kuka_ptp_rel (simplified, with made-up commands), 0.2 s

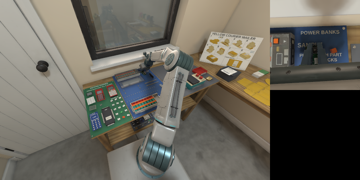R joints 45 50 33 77 -13 31 -26, 730 -249 21, 53 6 -84, 13 -99 1, 10. Torso joints 357. Base. Camera -3 121 586, 64 -25 -72, -37 -93 0

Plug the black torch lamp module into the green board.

PTP_REL {A1 0.03, A2 -0.05, A3 0.02, A4 0.04, A5 0.01, A6 0.00, A7 0.00}
GRIP(0.0)
